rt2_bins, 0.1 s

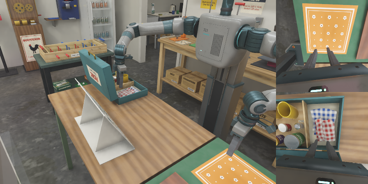R 592 -354 909, 0 -8 -100, 10 99 -8, 38. L 448 460 903, 0 -8 -100, 98 19 -1, 42. Base. Camera 1138 751 1526, -47 -74 -48, -85 53 2

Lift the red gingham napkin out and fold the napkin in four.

0 129 130 120 124 128 142 179 128 128 128 128 128 128 171 128 128 128
